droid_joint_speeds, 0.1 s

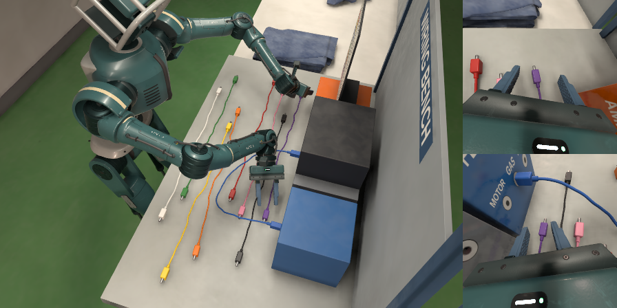R joints 83 10 -108 71 52 -105 -47, 564 -179 57, 28 -73 -62, -93 -36 -1, 44. L joints 80 45 -102 83 37 -93 -63, 563 426 58, 27 74 -61, 94 -35 -1, 78. Torso joints 419. Base. Camera 643 -926 1166, -17 62 -76, 95 30 3

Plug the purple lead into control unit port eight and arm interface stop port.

[0.00, 0.00, 0.00, 0.00, 0.00, 0.00, 0.00, 0.60, 0.00, 0.00, 0.00, -0.01, 0.00, 0.00, 0.00, 0.62, 0.000, 0.000, 0.000, 0.00]
